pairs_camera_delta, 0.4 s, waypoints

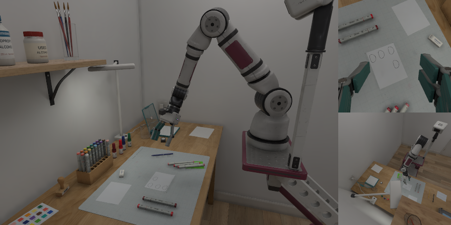R -38 132 1022, -37 93 -5, -74 -26 63, 76. Camera 1384, 0 -96 -29

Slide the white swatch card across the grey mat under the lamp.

position x=+7 y=+98 z=-7 rotation rx=+0.0 ry=-0.1 rz=+0.1
